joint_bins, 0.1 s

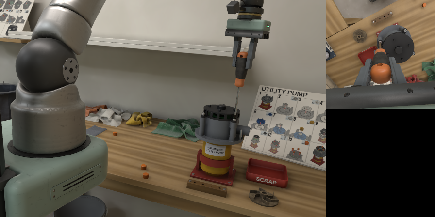R joints -12 35 -65 91 34 76 133, 484 -269 388, 0 2 -100, 18 98 2, 31. Torso joints 582. Base. Camera -325 -480 448, 84 48 -25, 51 -86 7

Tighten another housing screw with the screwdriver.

128 127 129 126 125 129 124 50 128 128 128 128
